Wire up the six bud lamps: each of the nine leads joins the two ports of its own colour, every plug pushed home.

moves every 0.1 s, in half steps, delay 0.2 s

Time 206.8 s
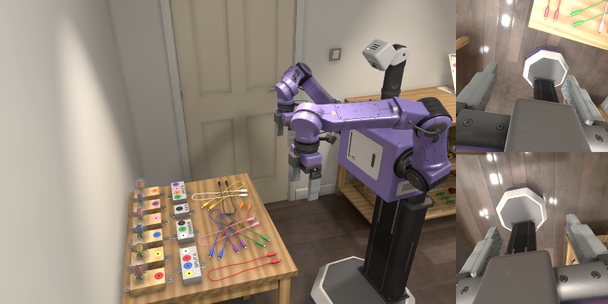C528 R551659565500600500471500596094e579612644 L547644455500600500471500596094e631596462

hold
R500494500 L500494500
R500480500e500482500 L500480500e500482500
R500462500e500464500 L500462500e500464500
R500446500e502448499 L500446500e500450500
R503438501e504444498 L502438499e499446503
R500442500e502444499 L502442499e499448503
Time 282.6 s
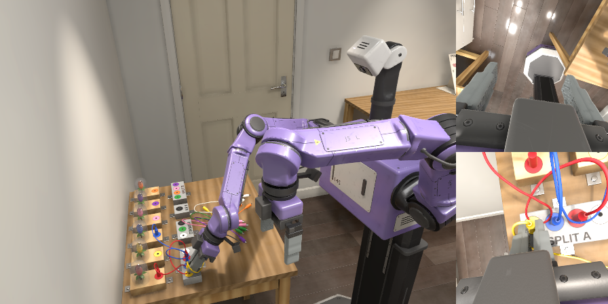C528 R458709443444582488479500598010e514624519 L519628383500600500464500593094e601580397

R498532501
hold
R498528501502500495500
hold
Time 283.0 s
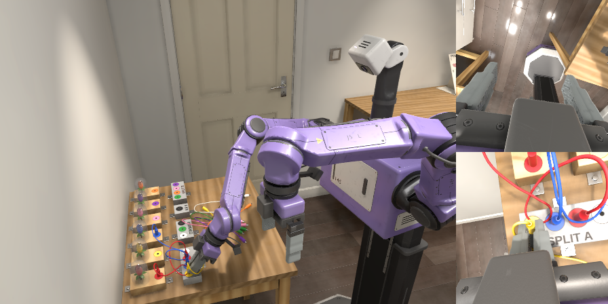C528 R458710444442580487479500598010e514625519 L519628383499600500464500593094e601580397

hold
R499514503501500497500
R499500503500500500500
R499484503
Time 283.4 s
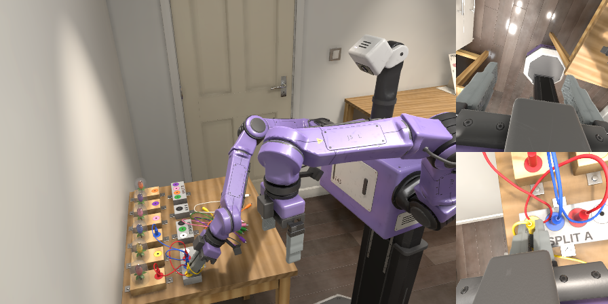C528 R458710444441580487479500598010e514625519 L519628383499600500464500593094e601580397

R499468503
R499456503
R499452503
R501478502
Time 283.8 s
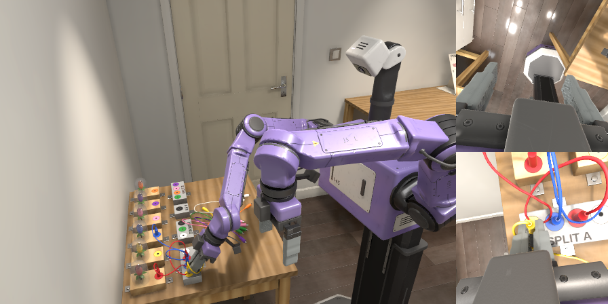C528 R457707444443581488479500598010e514622520 L518628383500600500464500593094e601580397

R500508500e496510502
R497520499e496514500
hold
hold
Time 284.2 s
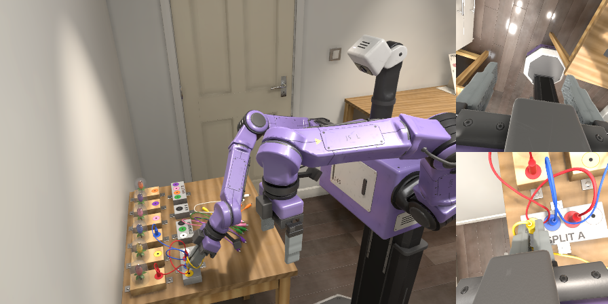C528 R458705444442580487479500598010e514621521 L519628383500600500464500593094e601580397

hold
hold
hold
R499506498501500497500
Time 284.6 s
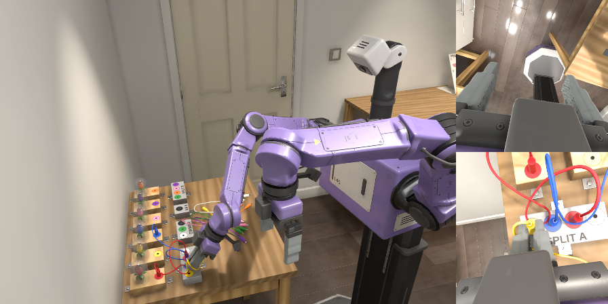C528 R458706444442580487479500598010e514622521 L519628383500600500464500593094e601580397

R501510497502500495500
R501514497
R502516499
R500522500
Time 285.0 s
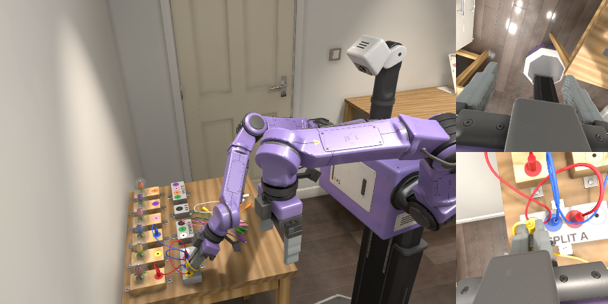C528 R458708444443582488479500598010e514623520 L518628383500600500464500593094e601580397

R500526500
R500530500
R500532500
R500532500
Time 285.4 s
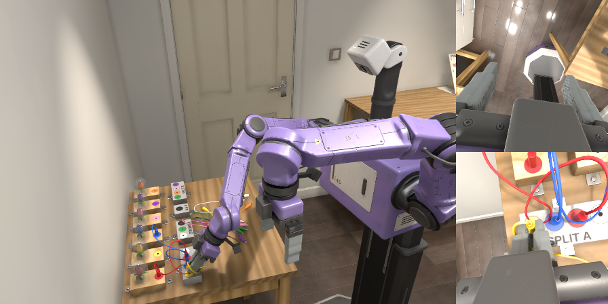C528 R458710444442581488479500598010e514624519 L519628383499600500464500593094e601579397

hold
hold
R499514503501500497500
R499502503500500500513
